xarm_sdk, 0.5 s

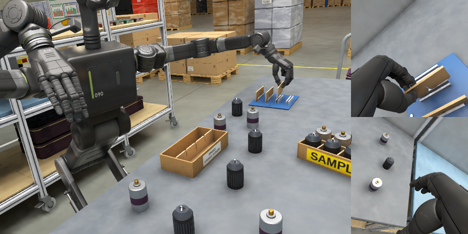R 497 -303 253, 0 0 -100, 100 0 0, 96, tips 15 -12 123, 21 106 124, 4 106 125, -13 107 122, -28 104 102. L 474 642 72, 1 0 -100, -97 -26 -1, 0, tips 15 -39 123, 23 -53 125, 6 -52 125, -10 -41 62, -21 -40 55. Base. Camera 1139 -531 456, -72 59 -36, 66 75 -9
right.set_servo_cartesian([497.4, -302.6, 252.8, 179.8, -0.2, 90.1])
right.set_gripper_position(850)
right.move_thumb(15.0, -12.0, 123.1)
right.move_index(21.1, 105.6, 124.2)
right.move_middle(4.0, 106.3, 125.3)
right.move_ring(-12.5, 106.7, 121.6)
right.move_little(-28.1, 104.4, 102.2)
left.set_servo_cartesian([473.9, 642.0, 72.2, -179.7, -0.1, -75.0])
left.set_gripper_position(0)
left.move_thumb(15.5, -38.7, 123.3)
left.move_index(23.1, -53.1, 124.8)
left.move_middle(6.2, -52.3, 124.5)
left.move_ring(-9.7, -40.6, 62.5)
left.move_little(-20.8, -40.0, 55.5)
base.move(0.0, 0.0, 0.0)

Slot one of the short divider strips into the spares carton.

right.set_servo_cartesian([497.3, -303.0, 252.8, 179.8, -0.3, 90.1])
right.move_thumb(14.9, -12.0, 123.1)
left.set_servo_cartesian([484.7, 573.6, 142.1, -179.5, -0.4, -84.4])
left.move_thumb(16.5, -54.7, 117.3)
left.move_index(21.7, -46.2, 121.7)
left.move_middle(5.4, -43.9, 120.1)
left.move_ring(-9.6, -41.0, 58.1)
left.move_little(-21.1, -41.0, 51.9)
base.move(0.0, -0.1, 0.0)
